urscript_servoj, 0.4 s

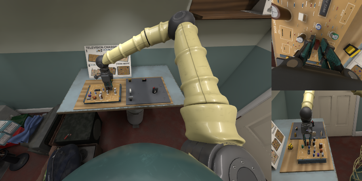R joints 116 27 51 100 -70 -61 -9, 751 -81 61, 0 0 -100, 93 -36 0, 21. Torso joints 578. Camera 123 -34 628, 63 -29 -72, -42 -91 0
servoj([2.0184, 0.4768, 0.8882, 1.7531, -1.2145, -1.0731, -0.1593])
rq_move(207)
set_torso([0.578])

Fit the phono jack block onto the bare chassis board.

servoj([2.0683, 0.5312, 0.8992, 1.7704, -1.1886, -1.1235, -0.2005])
set_torso([0.579])
